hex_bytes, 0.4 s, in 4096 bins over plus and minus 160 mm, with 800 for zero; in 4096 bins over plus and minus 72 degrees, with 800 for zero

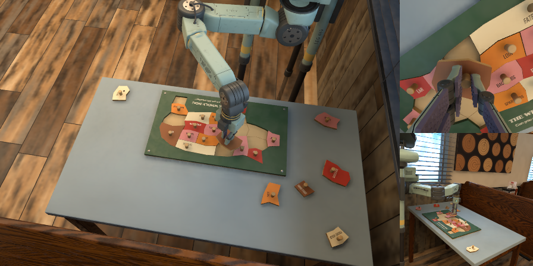R 102 983 575, -1 100 0, -75 0 66, 12. Base. Camera 1069, 0 86 51, 100 0 0

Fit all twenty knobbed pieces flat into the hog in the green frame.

5148568038007FF4A5F02800800800
